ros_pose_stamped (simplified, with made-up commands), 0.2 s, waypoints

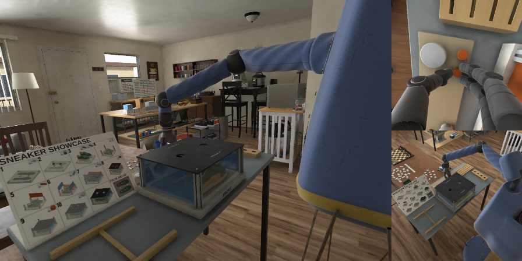R 932 -163 29, -2 0 -100, -99 -14 2, 10, tips 0 -19 177, 15 14 178, -15 14 178. Base. Camera 54 610 476, 64 -74 -23, -76 -65 -4
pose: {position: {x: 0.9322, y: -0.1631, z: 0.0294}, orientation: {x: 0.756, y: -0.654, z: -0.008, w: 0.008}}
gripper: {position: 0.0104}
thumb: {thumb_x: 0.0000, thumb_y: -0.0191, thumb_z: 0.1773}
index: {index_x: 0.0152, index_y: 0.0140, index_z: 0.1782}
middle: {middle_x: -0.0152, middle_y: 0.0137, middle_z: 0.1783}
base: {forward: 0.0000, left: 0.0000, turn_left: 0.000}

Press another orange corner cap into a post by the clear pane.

pose: {position: {x: 0.9312, y: -0.1634, z: 0.0291}, orientation: {x: 0.756, y: -0.654, z: -0.009, w: 0.010}}
gripper: {position: 0.0000}
thumb: {thumb_x: 0.0000, thumb_y: 0.0097, thumb_z: 0.1627}
index: {index_x: 0.0152, index_y: -0.0061, index_z: 0.1687}
middle: {middle_x: -0.0152, middle_y: -0.0052, middle_z: 0.1688}
